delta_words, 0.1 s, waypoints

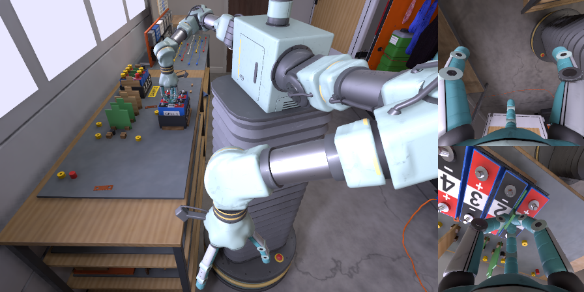R -234 578 1058, 0 100 4, -2 4 -100, 0, tips 0 -10 147, 6 4 146, -5 4 147. L 22 495 244, 0 100 0, -34 0 94, 142, tips 0 82 147, 71 -41 147, -71 -41 147. Base. Camera 729, 1 64 77, 100 -1 0

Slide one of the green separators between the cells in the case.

R up 1 tipaway 0 open 22t500522487i476485480m525484478 L right 0 tipaway 0 B500500500
